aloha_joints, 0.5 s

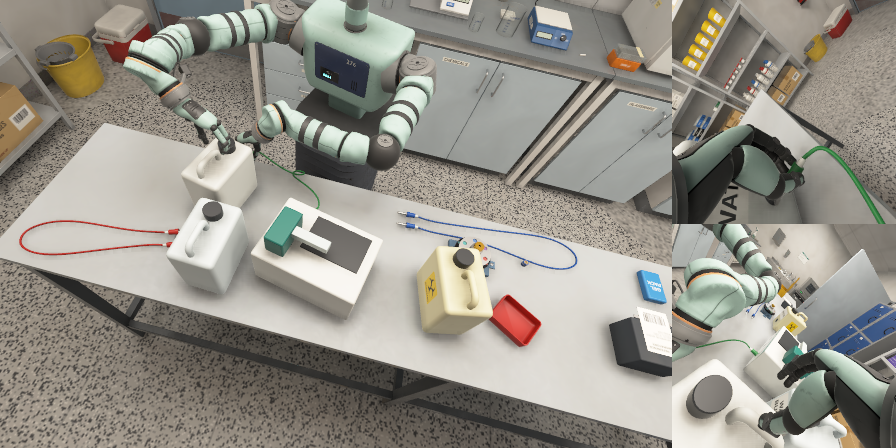R joints 96 44 -54 58 149 -100 -20, 588 -86 242, 1 11 -99, 1 99 11, 45, tips 12 11 105, 20 68 105, 5 68 105. L joints 90 28 -73 98 87 -64 31, 451 -114 57, 13 3 -99, -24 97 0, 9, tips 17 -27 104, 20 -50 106, 5 -48 104. Torso joints 237. Base. Camera 990 392 853, -50 -17 -85, -48 87 11
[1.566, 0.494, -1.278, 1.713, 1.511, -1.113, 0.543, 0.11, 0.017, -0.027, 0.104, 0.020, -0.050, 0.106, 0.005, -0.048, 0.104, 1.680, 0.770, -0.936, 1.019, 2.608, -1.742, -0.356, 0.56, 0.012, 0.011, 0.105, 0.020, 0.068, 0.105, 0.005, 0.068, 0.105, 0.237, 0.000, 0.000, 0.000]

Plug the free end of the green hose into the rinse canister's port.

[1.565, 0.493, -1.278, 1.712, 1.510, -1.112, 0.543, 0.00, 0.016, -0.041, 0.100, 0.019, -0.043, 0.103, 0.005, -0.042, 0.102, 1.514, 0.809, -0.774, 1.148, 2.576, -1.450, -0.446, 0.56, 0.012, 0.011, 0.105, 0.020, 0.068, 0.105, 0.005, 0.068, 0.106, 0.237, 0.000, 0.000, 0.000]
